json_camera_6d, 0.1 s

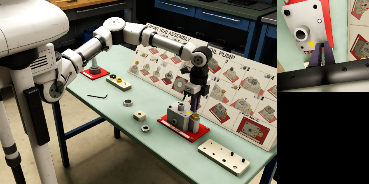R 229 63 1113, -1 86 51, 71 -35 61, 9. Base. Camera 717, 1 -86 -51
{"arm": {"position": [0.229, 0.063, 1.113], "rotation": [-0.706, -0.366, 0.607, 0.709, -0.355, 0.610], "gripper": 0.009}, "base": [0.000, 0.000, 0.000]}

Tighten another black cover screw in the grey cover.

{"arm": {"position": [0.229, 0.063, 1.113], "rotation": [-0.381, -0.474, 0.794, 0.925, -0.187, 0.331], "gripper": 0.000}, "base": [0.000, 0.000, 0.000]}
